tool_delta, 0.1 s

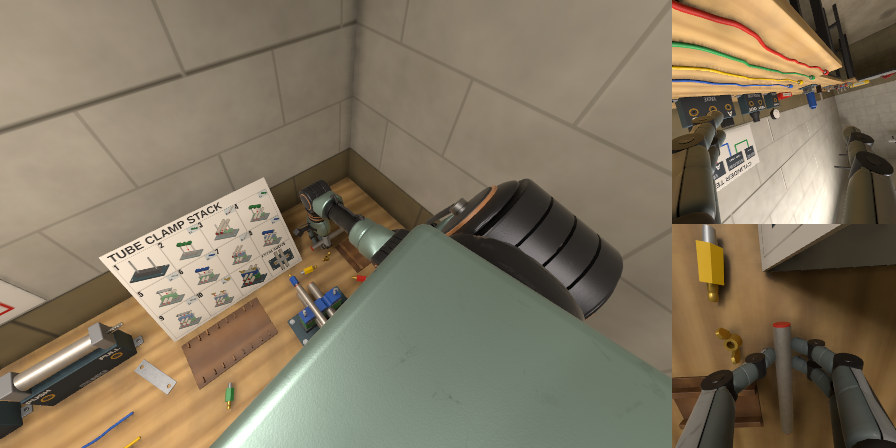R -53 806 509, 0 100 0, -61 0 79, 15, tips 0 -17 146, 12 15 147, -12 15 147. L -525 691 -271, -95 29 -10, 1 -30 -95, 126, tips 0 75 145, 12 -74 147, -12 -74 147. Base. Head -47 54. Camera 824, 0 81 59, 100 0 0

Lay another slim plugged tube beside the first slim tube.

R500500498500500500485t500528484i500478489m500478489 B500500500
